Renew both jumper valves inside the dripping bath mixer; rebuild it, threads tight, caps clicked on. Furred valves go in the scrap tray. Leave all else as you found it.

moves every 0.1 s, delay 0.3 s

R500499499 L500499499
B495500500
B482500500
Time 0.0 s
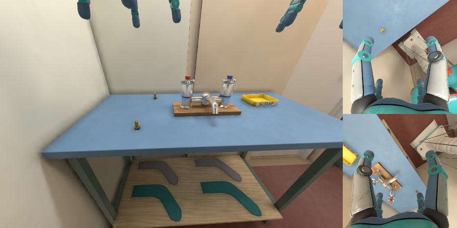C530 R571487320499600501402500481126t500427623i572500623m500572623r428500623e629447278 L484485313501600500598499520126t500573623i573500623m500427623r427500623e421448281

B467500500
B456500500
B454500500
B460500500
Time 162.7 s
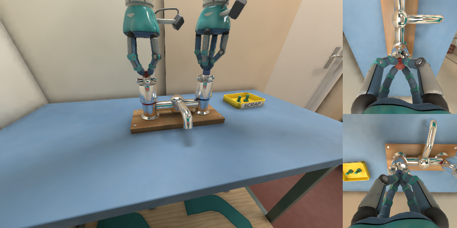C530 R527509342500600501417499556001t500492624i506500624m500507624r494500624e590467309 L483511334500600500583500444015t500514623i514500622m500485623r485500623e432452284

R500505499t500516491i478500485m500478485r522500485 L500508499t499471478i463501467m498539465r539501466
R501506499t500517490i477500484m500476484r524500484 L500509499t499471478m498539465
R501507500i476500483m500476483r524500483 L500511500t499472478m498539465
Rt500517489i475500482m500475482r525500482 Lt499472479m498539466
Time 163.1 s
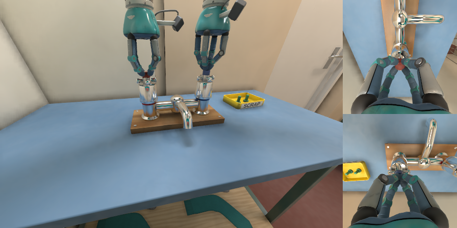C529 R527509342499600501417499556001t500493623i506500623m500507623r494500623e590467309 L483511335500600500583500444014t500513622i513500622m500485623r485500622e431452284

Rt500518488i474500481m500474481r526500481
Ri473500480m500473480r527500480 L499511500
Rt500519487i472500479m500472479r528500479
Rt500520486i471500477m500471477r529500477
R501504500t500521485i471500476m500470476r529500476 L500507500
R501501500i470500475m500469475r530500475 L499500500
R501498500t500522484i469500474m500468474r531500474 L499497500
R501495500t500523483i468500472m500468472r532500472 L500496500
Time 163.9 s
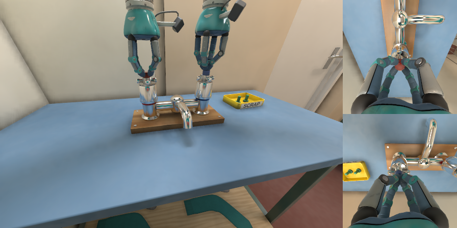C529 R527509343499600501417499556000t500494623i505500623m500506623r495500623e590467310 L483512335500600501583500444014t500513622i513500622m500485623r485500622e431453285

R500494499t500523482i467500471m500467471r533500471 L500495500
Rt500524482i467500470m500466470r534500470
R500498499t500525480i466500468m500465468r534500468
Ri465500467m500465467r535500467
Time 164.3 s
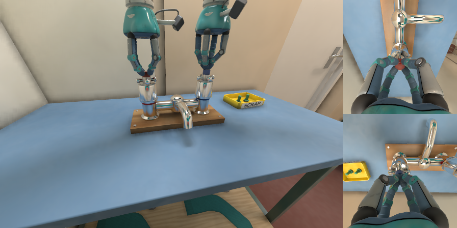C530 R527508342500600500417500556000t500494623i505500623m500506623r495500623e590467309 L483511334500600499583500444014t500513622i513500622m500485623r485500622e432452284

Rt500526479i465500466m500464466r535500466 Lt500474480i466500471m500537469r536500470
R502489498t500516489i474500479m500473479r526500479 L500496499t500487493i482500490m500519490r519500490
R504475496t500480506i510500503m500510503r490500503 L500498499t500501500i500500501m500500501r500500501
R508469492t500442504i555500505m500555505r445500505 Lt500502500i501500500m500498500r499500500
R513470488t500440502i564500502m500565501r436500502e514476493 Lt500502499i502500499m500497499r498500499
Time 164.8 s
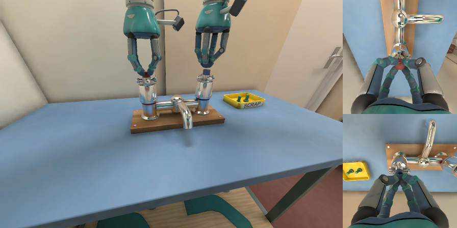C530 R527507342500600500417500556000t500494623i505500623m500506623r495500623e590466309 L483511334500600499583500444014t500513622i513500622m500485623r485500622e432452284

R519475485t500451495i559500496m500558496r440500496e520475490 L500494499t500503499i503500499m500497499r497500499
R522478483t500477493i533500492r467500492 L500485499t500509499i510500499m500491499r491500499
R522483481499500500500t500490496i514500495r486500495 L499476498t500518500i519500500m500483500r482500500
R522485482e522486487 L498471495t500524501i525500501m500476500r476500500
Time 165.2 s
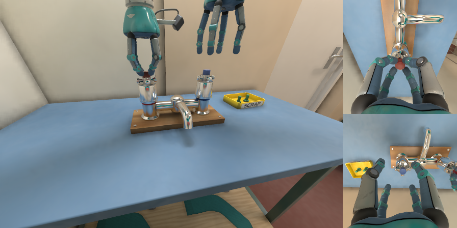C530 R531495339500600501417499556099t500442628i552500630m500554630r448500630e593460307 L483511334500600500583500444021t500517623i516500623m500482623r482500623e431452284

R516491487m500501499e516486489 L495470489t500527501i528500501m500473500r472500500
R506495493t500501500 L492472483t500527500i529500500m500471500r471500500
Rt500501500 L489476479t500528500i530500500m500471500r471500500
L487479476t500522501i526500500m500475500r476500500
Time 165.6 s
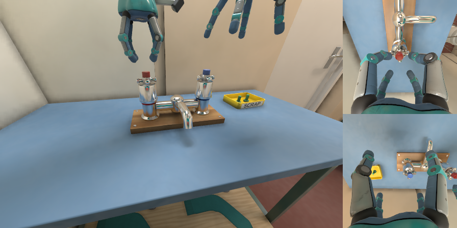C530 R541489331500600500417499556126t500427623i573500623m500573623r427500623e603453302 L482501333500600500583500444058t500537623i535500623m500465623r464500623e431448283

L487483474t500513500
L487486474t500507499i507500499m500492499r493500499
L491490482
hold
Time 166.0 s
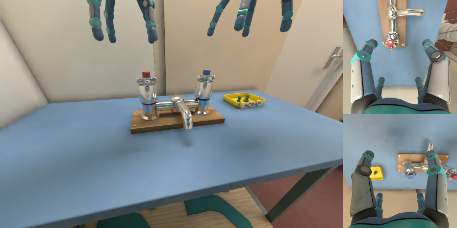C530 R541489330500600500417500556126t500428623i573500623m500573623r427500623e605451301 L477491324500600500583500444123t500569624i569500624m500432624r431500624e422440279

R501499500 L500499498
hold
L500499499
hold
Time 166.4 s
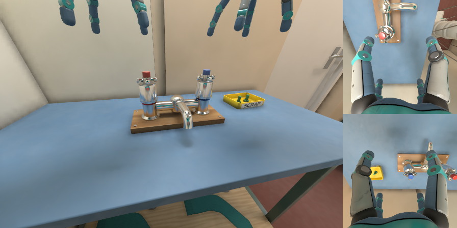C530 R541489330500600500417500556126t500428623i573500623m500573623r427500623e605451301 L474488318500600500583500444126t500573623i572500623m500427623r428500623e415436277

hold
hold
hold
hold
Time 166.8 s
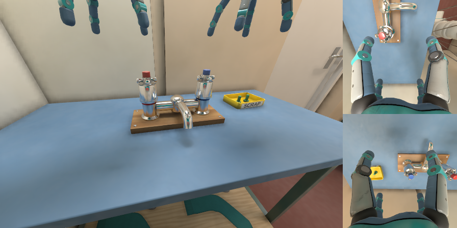C530 R541489331500600500417500556126t500428623i573500623m500573623r427500623e605451301 L474488318500600500583500444126t500573623i572500623m500427623r428500623e415436277

hold
hold
hold
hold
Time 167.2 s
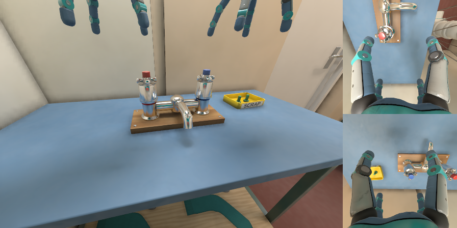C530 R541489331500600500417500556126t500428623i573500623m500573623r427500623e605451301 L474488318500600500583500444126t500573623i572500623m500427623r428500623e415437277

done
